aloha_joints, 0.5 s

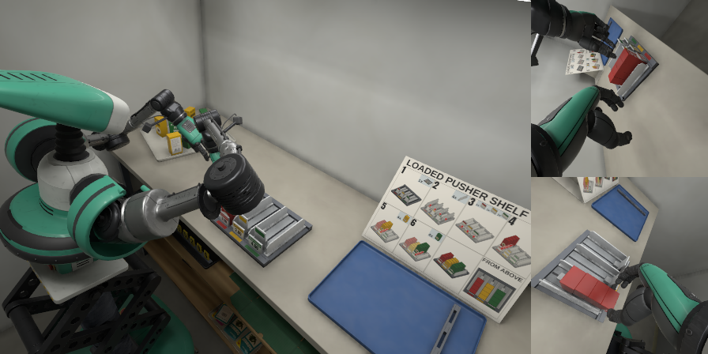R joints 149 50 -119 123 106 -107 156, 404 -220 160, 5 16 -99, -5 -99 -16, 51, tips 15 13 124, 24 80 126, 6 80 125, -10 39 64, -21 39 59. L joints 73 28 -43 118 70 -87 -24, 464 -10 163, 40 0 -92, 0 100 0, 51, tips 15 -14 125, 24 -79 126, 6 -80 126, -10 -40 66, -22 -39 59. Torso joints 190. Base. Camera -118 -769 772, 63 50 -60, 65 -75 6
[1.273, 0.484, -0.755, 2.065, 1.223, -1.520, -0.426, 0.53, 0.015, -0.014, 0.125, 0.024, -0.079, 0.126, 0.006, -0.080, 0.126, -0.010, -0.040, 0.066, -0.022, -0.039, 0.059, 2.593, 0.877, -2.082, 2.153, 1.852, -1.875, 2.730, 0.54, 0.015, 0.013, 0.124, 0.024, 0.080, 0.126, 0.006, 0.080, 0.125, -0.010, 0.039, 0.064, -0.021, 0.039, 0.059, 0.190, 0.000, 0.000, 0.000]

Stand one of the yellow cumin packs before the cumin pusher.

[1.273, 0.484, -0.755, 2.064, 1.223, -1.520, -0.426, 0.52, 0.015, -0.014, 0.125, 0.024, -0.079, 0.125, 0.006, -0.081, 0.126, -0.010, -0.040, 0.065, -0.021, -0.039, 0.059, 2.597, 0.875, -2.076, 2.145, 1.858, -1.884, 2.725, 0.53, 0.015, 0.013, 0.124, 0.024, 0.080, 0.126, 0.006, 0.080, 0.125, -0.010, 0.040, 0.066, -0.021, 0.039, 0.059, 0.190, 0.000, 0.000, 0.000]
